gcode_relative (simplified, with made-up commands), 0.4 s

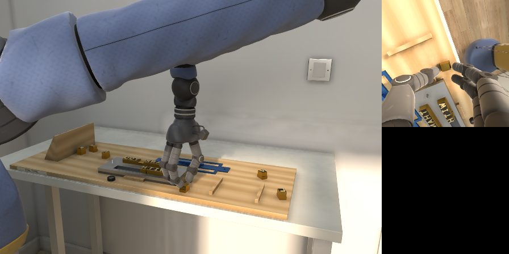R 572 -306 54, -7 -1 -100, -94 35 6, 28, tips 0 -25 176, 15 25 178, -15 25 178. Base. Camera -232 -723 447, 87 42 -26, 44 -90 1

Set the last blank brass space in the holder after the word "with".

G91 G1 X0.3 Y0.5 Z-10.7 A0.0 B0.0 C0.0 S28.2
M100 (thumb) 0.0 -0.6 -0.4
